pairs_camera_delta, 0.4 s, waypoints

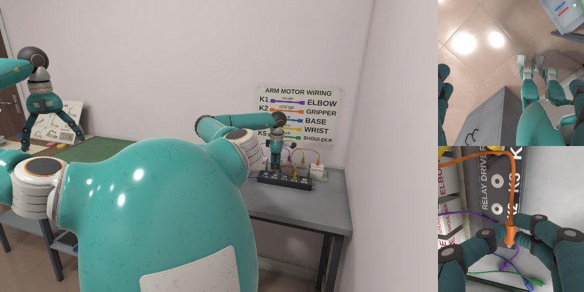R 260 88 1216, 8 83 55, -23 55 -80, 5, tips 0 -12 144, 12 10 146, -12 10 146. L -507 -18 812, 1 93 37, 91 -17 39, 126, tips 0 75 145, 12 -74 147, -12 -74 147. Base. Camera 1453, -1 -93 -36

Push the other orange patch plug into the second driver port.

R: position x=-1 y=+33 z=+12 rotation rx=+0.3 ry=+0.5 rz=+0.5 grip=-5 thumb thumb_x=+0 thumb_y=+23 thumb_z=-13 index index_x=+0 index_y=-17 index_z=-8 middle middle_x=+0 middle_y=-18 middle_z=-9 | L: position x=+0 y=+0 z=+0 | base forward=+0 left=+0 turn_left=+0.0
